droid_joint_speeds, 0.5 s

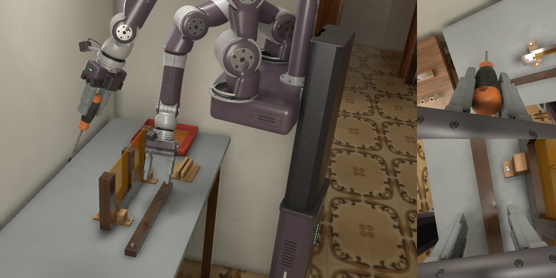R joints -44 64 36 75 112 23 12, 295 152 119, -9 42 -91, 98 20 0, 59. L joints 34 1 33 116 0 8 126, 367 394 423, 31 21 -93, -30 -91 -30, 33. Torso joints 935. Base. Camera -326 1354 928, 32 -84 -44, -92 -39 8

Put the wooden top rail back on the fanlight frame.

[-0.13, 0.60, -0.28, -0.43, -0.12, -0.06, 0.28, 0.44, 0.00, 0.00, 0.00, 0.00, 0.00, 0.00, 0.00, 1.00, 0.000, 0.000, 0.000, 0.000]
